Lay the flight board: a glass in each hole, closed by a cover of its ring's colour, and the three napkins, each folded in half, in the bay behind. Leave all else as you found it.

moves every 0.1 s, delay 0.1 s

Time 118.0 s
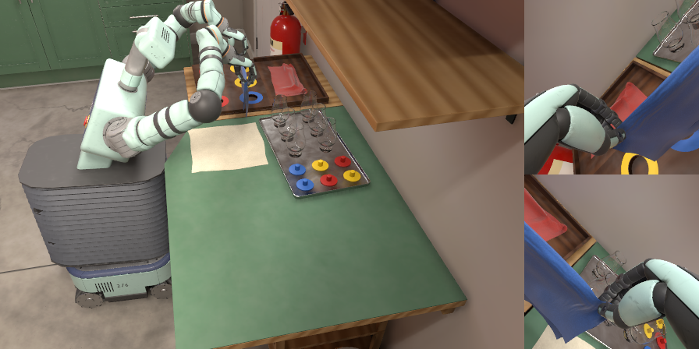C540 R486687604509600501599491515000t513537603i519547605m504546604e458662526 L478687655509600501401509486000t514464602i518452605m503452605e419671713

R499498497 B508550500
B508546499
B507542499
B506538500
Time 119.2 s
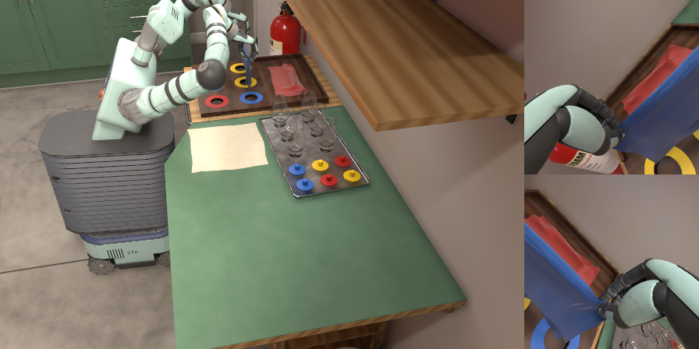C540 R487687642509600501599491514000t513537603i519547605m504546604e459662564 L479687693509600501401509486000t514464602i518452605m503452605e420671751

hold
hold
hold
hold
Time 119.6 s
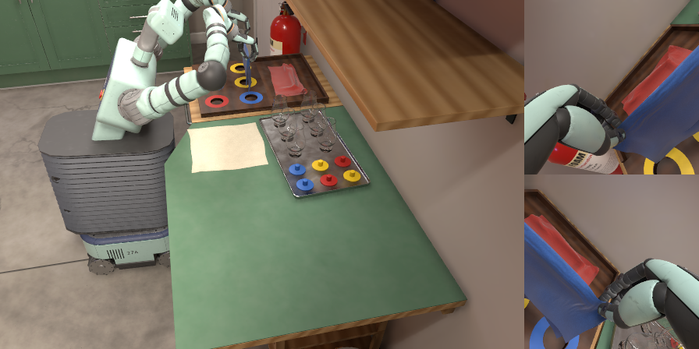C540 R487687641509600501599491514000t513537603i519547605m504546604e459662564 L479687693509600501401509486000t514464602i518452605m503452605e420671751

hold
R509502502 L508501502
R519505505 L517505505
R523507506500500501500 L521507506500499501500
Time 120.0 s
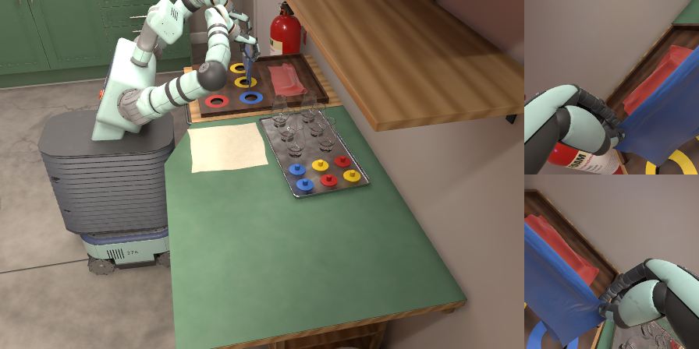C540 R491688642509600501599491515000t513537603i519547605m504546604e461664566 L483688694508600502401509486000t514464602i518452605m503452605e422673751

R522506506 L521506506
R521505505501499500500 L520505505
R521505505 L519505505
R522506506 L519505505500499500500
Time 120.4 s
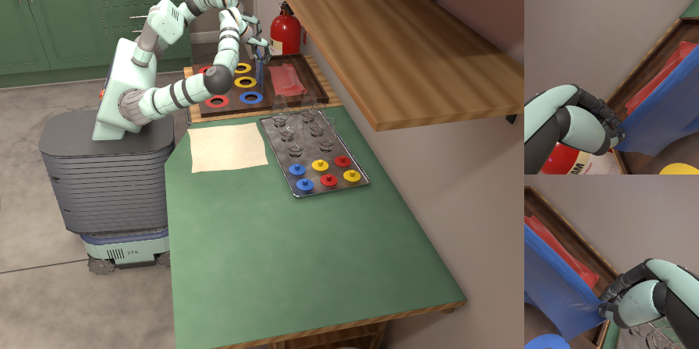C540 R501691645507600501599493515000t513537603i519547605m504546604e464670569 L493691697507600502401507485000t514464602i518452605m503452605e426677749

R521507506500500500500 L520506505
R518507504 L517507504
R515507502500500501500 L514507502500500500500
R514507501 L514506502500500501500
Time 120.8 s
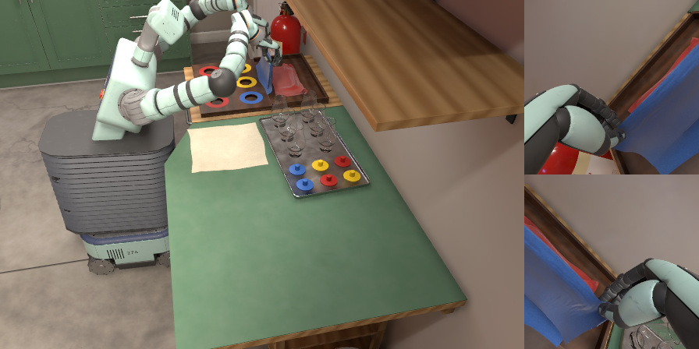C540 R510695647505600501599494515000t513537603i519547605m504546604e466674573 L501695699506600501401506484000t514464602i518452605m503452605e429680747

R513507501 L513507501500500501500
R510509501500500501500 L510509501
R507511501 L507511500500500501500
R506512501 L506511500
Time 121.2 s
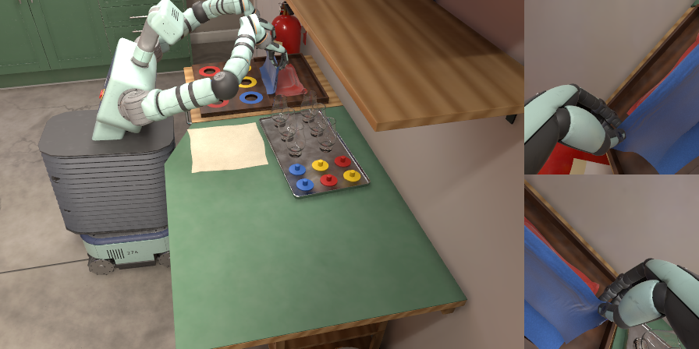C540 R515700648504600501599496515000t513537603i519547605m504546604e468678575 L506700699504600501401504484000t514464602i518452605m503452605e432682746

R507511500500500500500 L507511500
R509510501500500501500 L510511501499500501500
R513510502 L513510502
R514510501500500501500 L514510502
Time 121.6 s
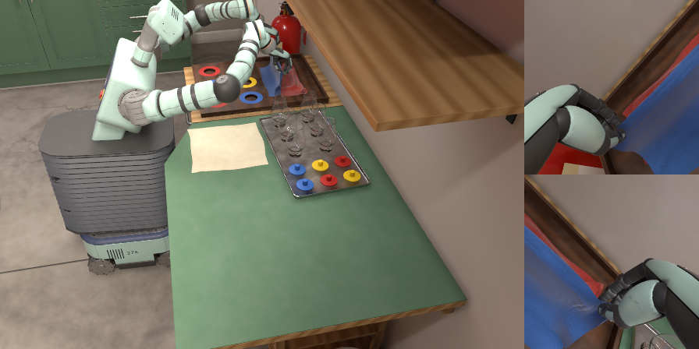C540 R520705649503600500599497515000t513537603i519547605m504546604e469681577 L511705700502600500401502484000t514464602i518452605m503452605e434686744

R514510501 L514509502500500501500
R515510502500499501500 L515509501
R516510502 L516511502
R516511502500500500500 L516512502500500500500
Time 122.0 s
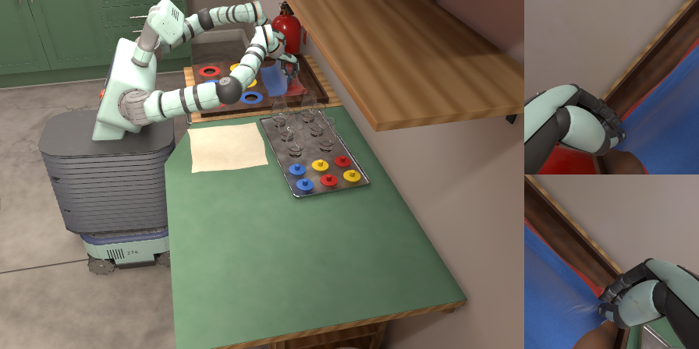C540 R528711650501600500599499516000t513537603i519547605m504546604e470685581 L518711701501600500401501484000t514464602i518452605m503452605e438689741

R515511501500501500500 L515511502500500501500
R512510501 L513509502
R510508501500500500500 L510507501
R509507500 L508507501
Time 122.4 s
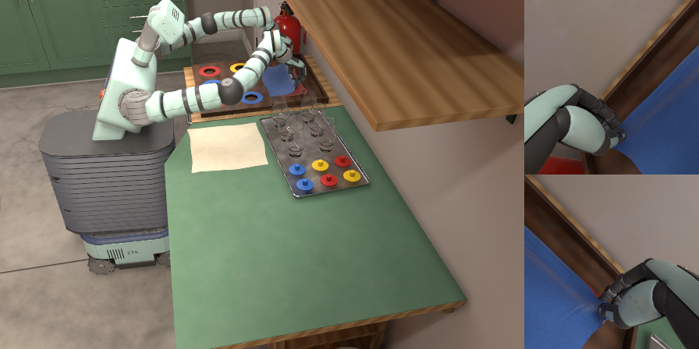C540 R534716651500600500599500516000t513537603i519547605m504546604e470688585 L525716702500600500401500484000t514464602i518452605m503452605e441692738

R508507501 L508507500
R508507501 L509507501
R508507500 L508506501
R504504500 L505503500
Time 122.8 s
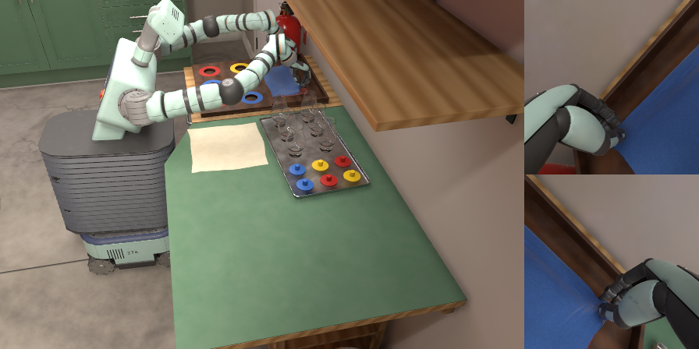C540 R538720651500600500599500516000t513537603i519547605m504546604e470691589 L529720703500600500401500484000t514464602i518452605m503452605e443694735

hold
L498498499
hold
hold
